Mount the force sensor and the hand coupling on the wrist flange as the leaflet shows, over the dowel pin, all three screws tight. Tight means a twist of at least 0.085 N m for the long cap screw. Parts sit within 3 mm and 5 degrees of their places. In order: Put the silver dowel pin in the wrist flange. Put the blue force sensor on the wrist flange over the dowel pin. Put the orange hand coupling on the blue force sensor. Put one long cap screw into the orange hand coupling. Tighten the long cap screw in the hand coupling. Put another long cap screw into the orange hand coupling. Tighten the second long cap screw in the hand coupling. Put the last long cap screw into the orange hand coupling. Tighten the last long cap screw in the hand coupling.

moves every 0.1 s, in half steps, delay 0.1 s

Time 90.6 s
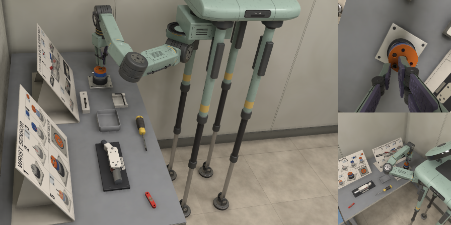C536 R448738673500600500433500425013e489696595

R500500500500382500500
R500500500500374500500
R500500500500376500500
R500498500502376501500
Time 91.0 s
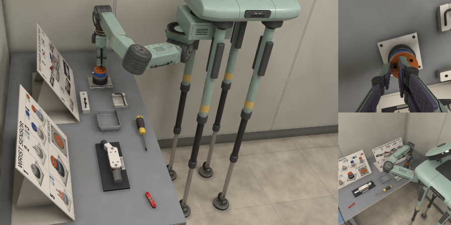C536 R448738673500600499512499401013e492687595

R500500500502378501500
R499500497500378500500e510478501
R501500498500378500500e506486502
R500500500502376501500e503502497
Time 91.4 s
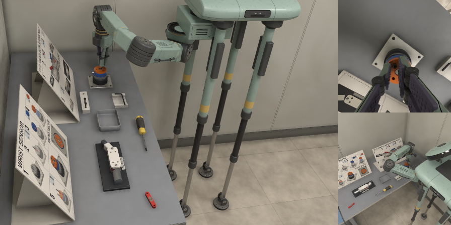C536 R448738673500600500584500446013e495679596

R500500500500378500500e501502498
R498500499500376500500e498504499
R500500500500376500500e500498500
R500500500500378500500e503498499
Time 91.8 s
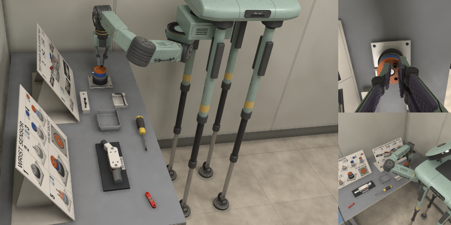C536 R448738673500600500596500529013e495679596

R500500500500376500500e499506497
R500500500500378500500e503498499
R500500500500378500500e499506497
R503500499500376500500e504494501
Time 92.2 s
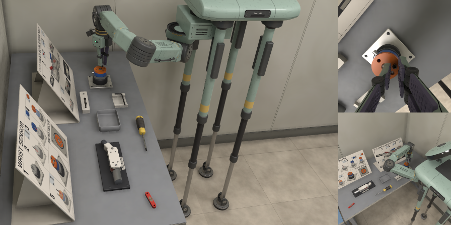C536 R448738673500600500538500592013e495679596

R500500500500376500500e500500500
R500500500500376500500e500498500
R499500502500378500500e499504497
R502502501500382500500e504492501
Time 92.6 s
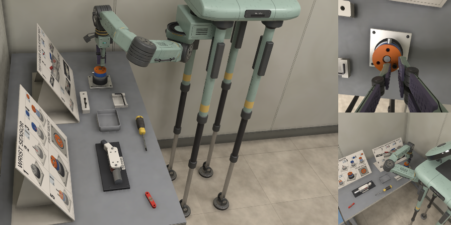C536 R448738673500600500453500588013e495679596

R503508499500404500500e499510497
R503514499500428500500e497514497
R500512500500460500500e497512497
R500506500
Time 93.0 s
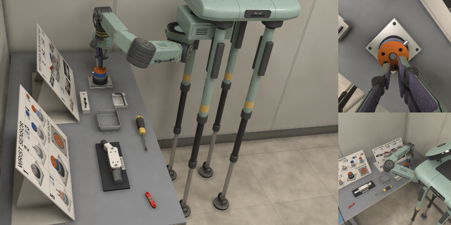C536 R448740673500600500410500544013e495680595

hold
hold
R500500500500500500494
hold
